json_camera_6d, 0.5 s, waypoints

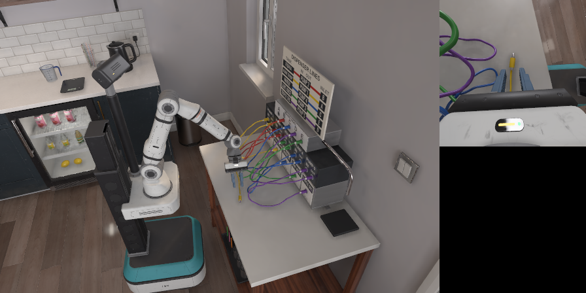R 94 194 1580, 12 98 15, -99 14 -7, 28. Base. Camera 1997, -6 -78 -63
{"arm": {"position": [0.094, 0.194, 1.580], "rotation": [0.085, 0.144, -0.986, -0.989, 0.136, -0.065], "gripper": 0.028}, "base": [0.000, 0.000, 0.000]}

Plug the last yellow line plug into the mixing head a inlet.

{"arm": {"position": [0.103, 0.255, 1.593], "rotation": [0.090, 0.119, -0.989, -0.988, 0.139, -0.073], "gripper": 0.032}, "base": [0.000, 0.000, 0.000]}
